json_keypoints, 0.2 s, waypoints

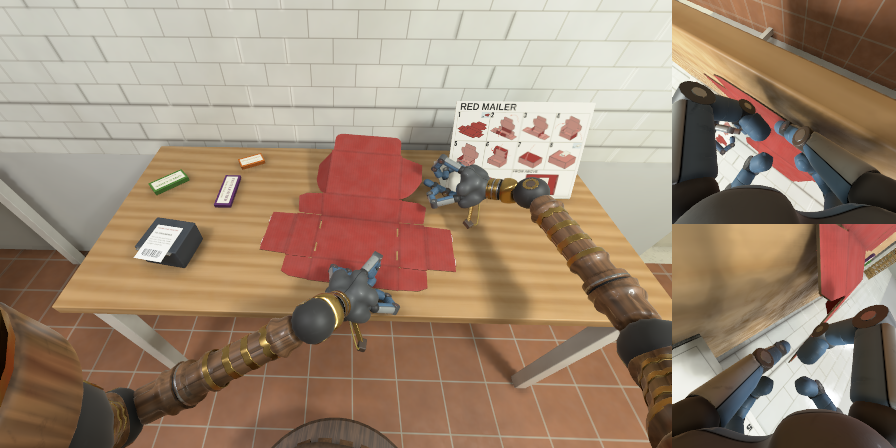R 890 -154 78, 43 83 -36, 6 37 93, 15, tips 0 0 179, 35 0 132, 0 34 132, -34 0 132. L 537 -9 9, 71 -36 -60, -54 28 -80, 8, tips 0 -6 175, 34 0 132, 0 -34 132, -35 0 132. Base. Camera 111 12 728, 64 11 -76, 17 -99 0
{"right": {"points": [838.3, -253.2, 121.5, 888.7, -160.4, 61.9, 890.9, -147.4, 94.2], "thumb": [0.0, -0.1, 179.0], "index": [34.5, -0.1, 132.3], "middle": [0.2, 34.4, 132.0], "ring": [-34.2, 0.1, 132.2]}, "left": {"points": [452.3, 35.2, 81.8, 529.7, -4.6, -1.9, 545.0, -12.5, 20.8], "thumb": [0.0, -6.3, 175.5], "index": [34.5, -0.5, 131.7], "middle": [0.4, -34.4, 131.7], "ring": [-34.5, -0.3, 132.2]}, "base": [0.0, 0.0, 0.000]}

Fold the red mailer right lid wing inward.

{"right": {"points": [840.9, -243.5, 121.4, 889.7, -150.0, 61.4, 892.0, -136.8, 94.4], "thumb": [0.0, -1.1, 179.5], "index": [34.6, 0.0, 132.2], "middle": [0.1, 33.9, 132.2], "ring": [-34.3, 0.0, 132.3]}, "left": {"points": [453.2, 35.4, 77.3, 525.4, -1.5, -14.5, 551.6, -15.0, 24.7], "thumb": [0.0, 14.3, 185.4], "index": [33.9, 0.0, 132.0], "middle": [0.4, -34.5, 131.6], "ring": [-34.4, -0.3, 132.0]}}
